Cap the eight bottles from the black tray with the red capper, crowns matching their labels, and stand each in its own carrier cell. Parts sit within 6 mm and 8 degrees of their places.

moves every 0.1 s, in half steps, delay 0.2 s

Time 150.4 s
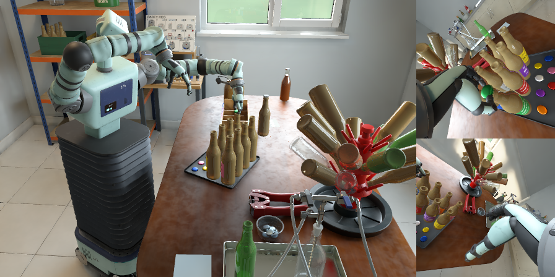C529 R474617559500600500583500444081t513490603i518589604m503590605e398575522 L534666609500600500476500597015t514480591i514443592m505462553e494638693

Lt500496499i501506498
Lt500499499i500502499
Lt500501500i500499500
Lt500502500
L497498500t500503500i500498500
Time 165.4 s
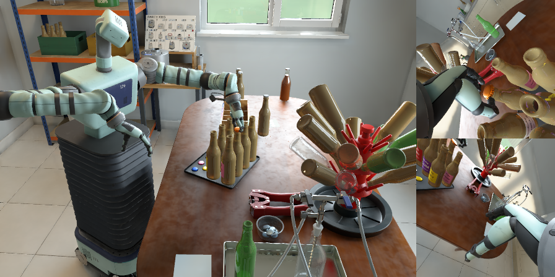C529 R440654507501600500597499476081t513490603i518589604m503590605e345604493 L533666569513599505467499594023t514485591i513436592m505464562e502644657

L499500502t500494500i501505500
hold
L499500502i500505500
Li500505500
Li500505500
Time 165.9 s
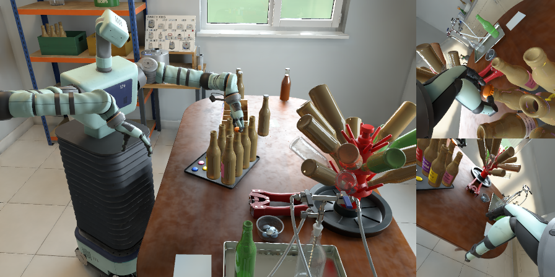C529 R440654507501600500597499476081t513490603i518589604m503590605e345604493 L533666569513599505467500594016t514481591i514440592m505464562e502644657

Lt500499500
Lt500501499i500502499
Lt501498498i501504498m500500499
Lt501496498i501505497m500500497
hold
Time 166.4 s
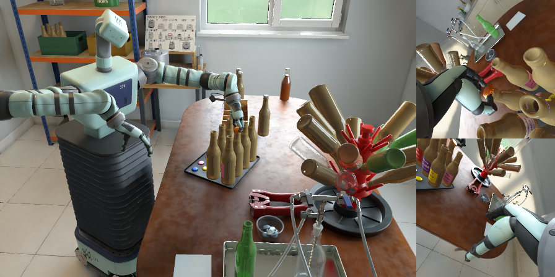C529 R440654507501600500597499476081t513490603i518589604m503590605e345604493 L533667569513599505467499594014t514480591i514444592m505464562e501644657

Lt500495499i501507498m500500497
Lm500500497
L498496503
L499494504i501507497m500500497
L499494504
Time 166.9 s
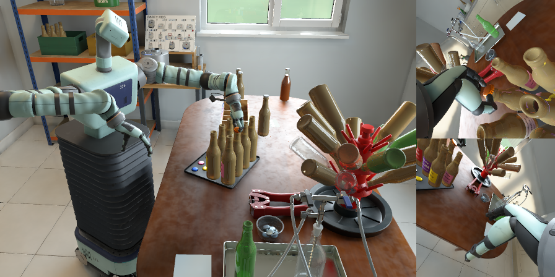C529 R440654507501600500597499476081t513490603i518589604m503590605e345604493 L533666569513599505467500594013t514479590i514444592m505464557e502644657

L499494504
L499496504t500497499i500504499m500499498
L499498504t500497500i500503500
L498500503t500499501i500502502m500500508
L499500502t500501501i500502502
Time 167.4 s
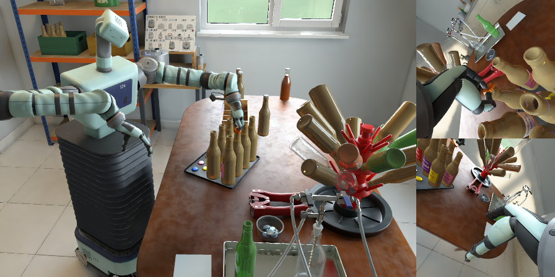C529 R440654507501600500597499476081t513490603i518589604m503590605e345604493 L533666570513599505467500594004t514474589i516451589m505463554e502644657

Lt500502500i500502502
L499498502i500503502
Li500503502
Li500503501
Lt500497499i500499500
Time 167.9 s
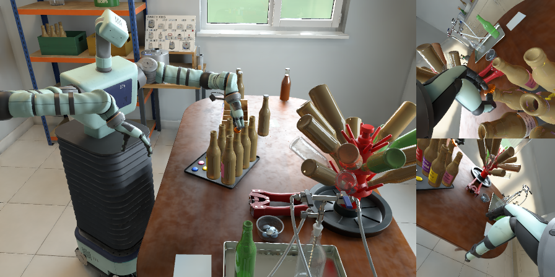C529 R440654507501600500597499476081t513490603i518589604m503590605e345604493 L533666569513599505467500594005t514476591i516455591m505464562e502643657

Lt500494498i500501499m500500498
Lm500500497
L499500504t501495498i501503500
L498498506i500503500m500500497
L498498506
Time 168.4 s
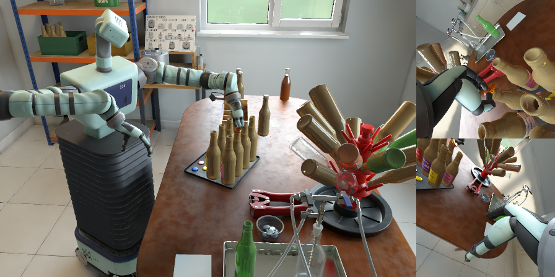C529 R440654507501600500597499476081t513490603i518589604m503590605e345604493 L533666569513599505467500594002t514474591i516456589m505463560e502643657

L498500506t501495497i500502500m500500497
hold
hold
hold
L498500506t501495498
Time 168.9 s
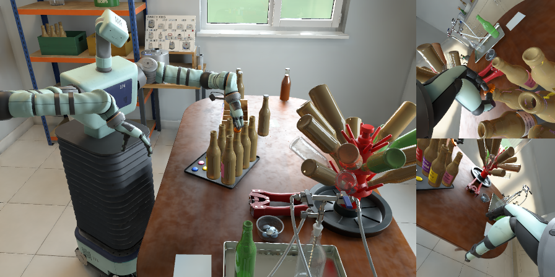C529 R440654507501600500597499476081t513490603i518589604m503590605e345604493 L532666570513599505467500594002t514474591i516457589m506463556e502643658

L498500509t501496498i500499501m500500502
L497500510t501498499i499494502m500501503
L497500510t500499499i498491502m500502504
L498500509i498491503m500501503
L497500508i499493503
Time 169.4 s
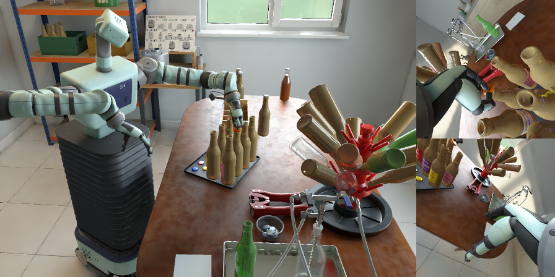C529 R440654507501600500597499476081t513490603i518589604m503590605e345604493 L532666571513599505467500594002t514473591i516455589m506464559e502644659

Li499495502m500499501
L498502506m500499501
Lm500499502
Li499498502
Li499499502
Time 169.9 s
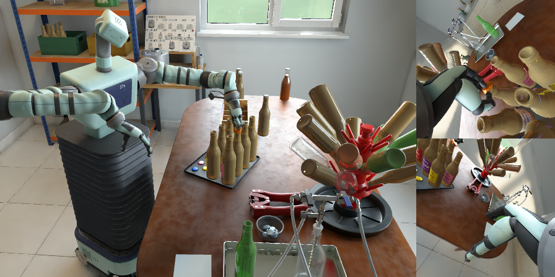C529 R440654507501600500597499476081t513490603i518589604m503590605e345604493 L532665572513599505467500594006t514473590i515446591m506464561e502643660

hold
Li499500502
hold
Li500500502
L500502503
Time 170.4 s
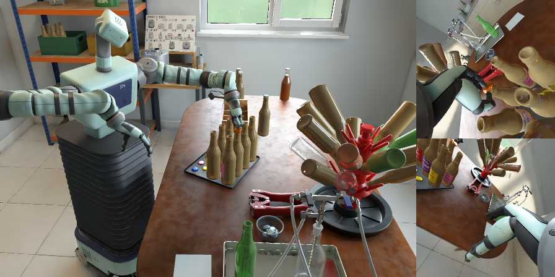C529 R440654507501600500597499476081t513490603i518589604m503590605e345604493 L531665572513599505467500594006t514473590i515447592m506464563e502643660

L500500503
L499498504
L499494504i499500501
L500492503
L500488503t500503500i499498499
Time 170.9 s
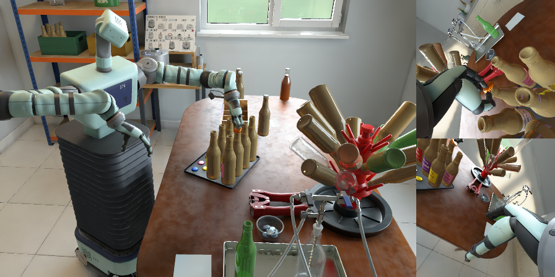C529 R440654507501600500597499476081t513490603i518589604m503590605e345604493 L532665572513599505467500594006t514473590i515447593m506464563e502643660

L498488503t499509501i499492499
L499490502t499512501i499488499
L500494497t499510501
L501498493
L501498493t500503499i500498499
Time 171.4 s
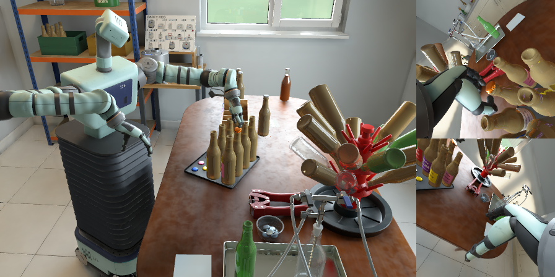C529 R440654507501600500597499476081t513490603i518589604m503590605e345604493 L532663572513599505467500594020t514483591i514438592m506464563e502642660

L502498494
L502498494
L501498493
L501496496
L500496497
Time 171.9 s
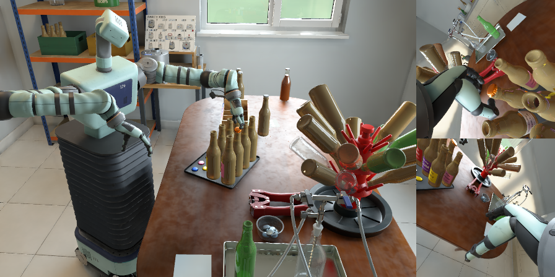C529 R440654507501600500597499476081t513490603i518589604m503590605e345604493 L533663570513599505467499594026t514487590i513434591m506464563e502642658

hold
L499498502
hold
hold
hold
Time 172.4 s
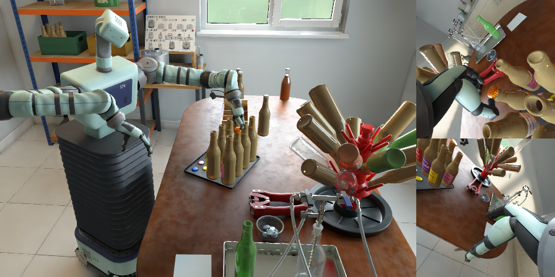C529 R440654507501600500597499476081t513490603i518589604m503590605e345604493 L533663569513599505467499594026t514487590i513434591m506464563e502642656

hold
hold
L497502500
L496510502
L496514502
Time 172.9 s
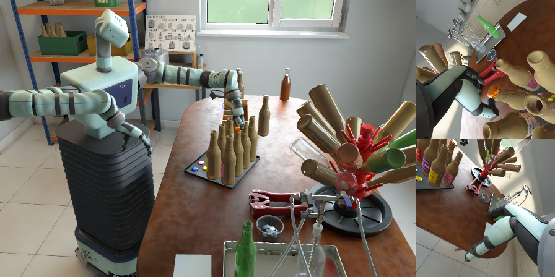C529 R440654507501600500597499476081t513490603i518589604m503590605e345604493 L533663569513599505467500594026t514487590i513434591m506464563e502642656

L498514503
L498512503
L498508503
L498504503
L499500504
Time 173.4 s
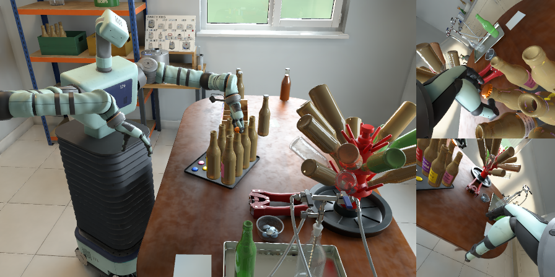C529 R440654507501600500597499476081t513490603i518589604m503590605e345604493 L533668569513599505467499594026t514487590i513434591m506464563e501644657

L498498506
L495498506
L495498506
L498496506
L498496506
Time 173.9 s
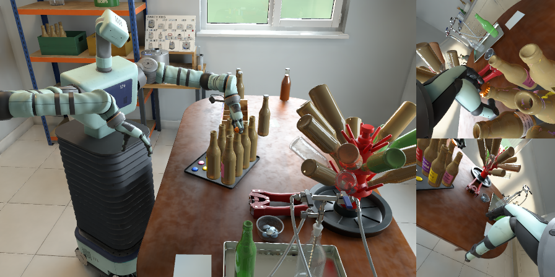C529 R440654507501600500597499476081t513490603i518589604m503590605e345604493 L532668570513599505467500594026t514487590i513434591m506464563e501645658

L498496506
hold
L498496503
L498498503
hold
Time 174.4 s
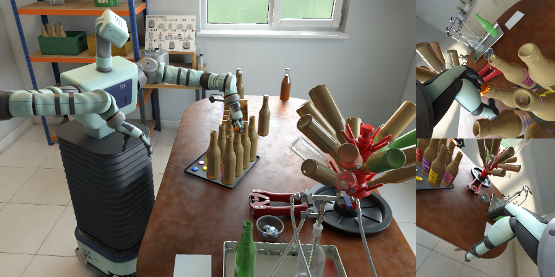C529 R440654507501600500597499476081t513490603i518589604m503590605e345604493 L532668571513599505467500594026t514487590i513434591m506464563e501645659

hold
hold
hold
hold
hold
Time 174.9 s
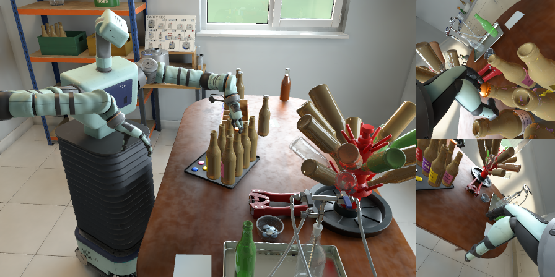C529 R440654507501600500597499476081t513490603i518589604m503590605e345604493 L532668571513599505467499594026t514487590i513434591m506464563e501645659

L500496500
L501494496
L501488496
L500482497
L498470499
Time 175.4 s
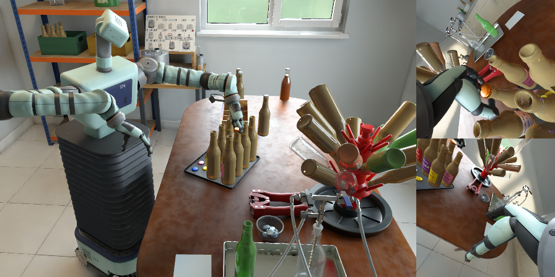C529 R440654507501600500597499476081t513490603i518589604m503590605e345604493 L532668570513599505467499594026t514487590i513434591m506464563e501645658

L499464502
L498474503
hold
hold
hold
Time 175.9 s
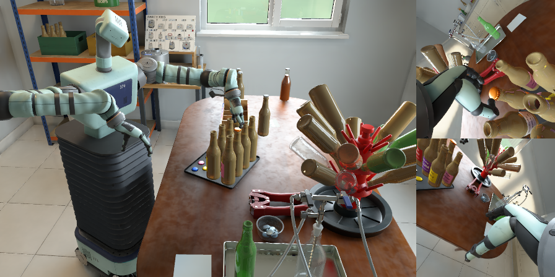C529 R440654507501600500597499476081t513490603i518589604m503590605e345604493 L532662570513599505467499594026t514487590i513434591m506464563e502641657

L496482505500502500500
L490466513499504502500
L474452530499508502500t500498500i500503500m500500499
L457448548499510504500t500499500i500501500
L443456562499512504500t500499500i500502500
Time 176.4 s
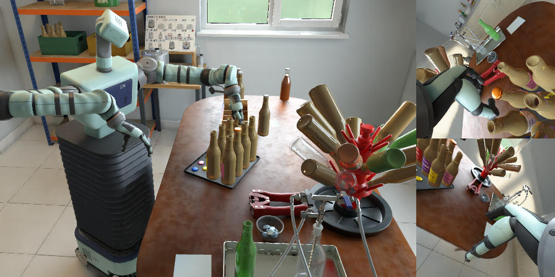C529 R440654507501600500597500476081t513490603i518589604m503590605e345604493 L531657572513599504469500595026t514487590i513434591m506464563e502639658

L435472573499514504500
L433500575501516506500t500499500i500502500
L436528572502516507500t500497499i501504499m500500498
L445554563499514507500t500499500i500499500m500500501
L454574553499514507500t500501500e473544563
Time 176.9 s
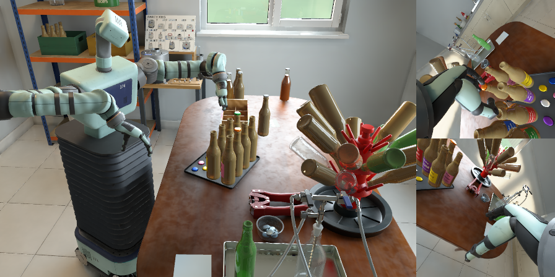C529 R440654507501600500597499476081t513490603i518589604m503590605e345604493 L515652589510599502482500598022t513485590i514437591m506464562e501635677

L463588540501516506500
L472596529501516506500
L480598522501514506500
L484600518501514506500
L487600513501514506500
